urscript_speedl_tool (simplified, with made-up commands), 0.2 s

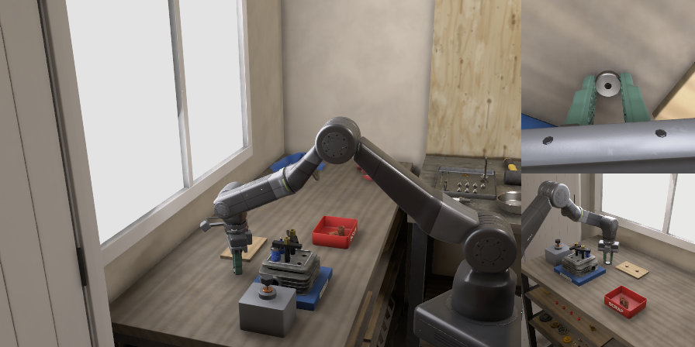R -96 772 1446, 0 100 0, -21 0 98, 24. Base. Camera 785, -1 31 95, 100 4 0

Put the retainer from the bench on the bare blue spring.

speedl(in_tool([-0.002, -0.001, -0.054, 0.00, 0.00, 0.00]), a=5)
rq_move(254)
set_base([0.000, 0.000, 0.00])
